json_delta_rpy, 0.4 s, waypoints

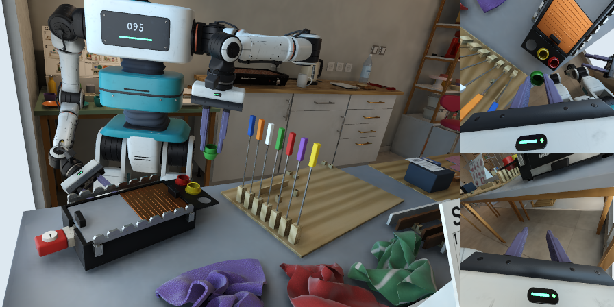R 298 -33 676, 42 82 -39, 71 -56 -43, 50. L 377 256 940, -7 -3 -100, -11 -99 4, 34. Base. Camera 1137 244 1241, -92 8 -38, 4 99 11

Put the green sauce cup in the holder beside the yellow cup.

{"right": {"position": {"x": 0.2, "y": 0.1, "z": -0.1}}, "left": {"position": {"x": 75.2, "y": -7.1, "z": -54.1}, "rotation": {"roll": -0.2, "pitch": -5.0, "yaw": 13.3}, "grip": 0.23}}
